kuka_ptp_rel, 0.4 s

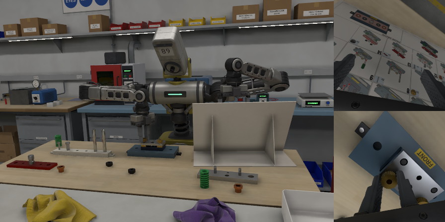R joints 99 42 -94 131 -84 87 -147, 309 -117 80, 0 0 -100, -82 57 0, 24. L joints 148 79 -116 132 -61 107 -107, 270 300 207, 0 0 -100, -33 95 0, 110. Torso joints 392. Base. Camera 1576 312 467, -95 -23 -19, -23 97 -4

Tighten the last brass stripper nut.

R: PTP_REL {A1 1.93, A2 -0.22, A3 -1.91, A4 0.18, A5 0.55, A6 -1.42, A7 49.66}
R: GRIP(0.0)
L: PTP_REL {A1 0.05, A2 0.06, A3 0.03, A4 -0.01, A5 0.03, A6 0.08, A7 -0.03}
